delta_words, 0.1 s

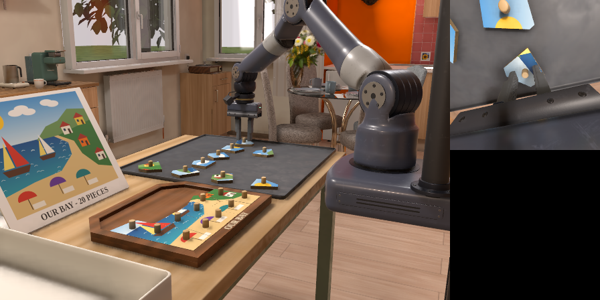R 66 345 1554, 0 100 -1, -91 0 42, 30. Base. Camera 376, 0 24 97, 100 0 0

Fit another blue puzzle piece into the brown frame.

R left 1 down 2 tipaway 0 B500500500
